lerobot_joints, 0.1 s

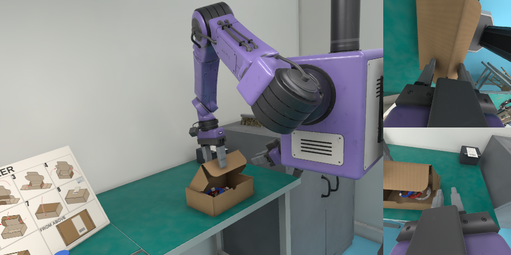R joints 70 49 58 141 -158 -120 136, 397 -144 132, 91 -4 -42, 7 -97 25, 22. L joints 133 -12 27 92 4 -57 -42, 458 21 156, -14 1 -99, -99 5 14, 56. Torso joints 764. Base. Camera -206 752 504, 71 -67 -21, -70 -71 -9
{"right_j1.pos": 69.5, "right_j2.pos": 48.9, "right_j3.pos": 58.0, "right_j4.pos": 141.1, "right_j5.pos": -158.2, "right_j6.pos": -119.6, "right_j7.pos": 135.9, "right_grip.pos": 23, "left_j1.pos": 132.7, "left_j2.pos": -12.0, "left_j3.pos": 26.9, "left_j4.pos": 91.7, "left_j5.pos": 4.1, "left_j6.pos": -57.2, "left_j7.pos": -41.8, "left_grip.pos": 60, "t1.pos": 764.2, "forward.pos": 0.0, "left.pos": 0.0, "turn_left.pos": 0.0}

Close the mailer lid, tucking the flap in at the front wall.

{"right_j1.pos": 85.7, "right_j2.pos": 49.6, "right_j3.pos": 41.5, "right_j4.pos": 139.9, "right_j5.pos": -160.2, "right_j6.pos": -114.0, "right_j7.pos": 129.4, "right_grip.pos": 24, "left_j1.pos": 137.2, "left_j2.pos": -13.2, "left_j3.pos": 27.8, "left_j4.pos": 100.8, "left_j5.pos": -7.2, "left_j6.pos": -41.5, "left_j7.pos": -38.3, "left_grip.pos": 60, "t1.pos": 764.0, "forward.pos": 0.0, "left.pos": 0.0, "turn_left.pos": 0.0}
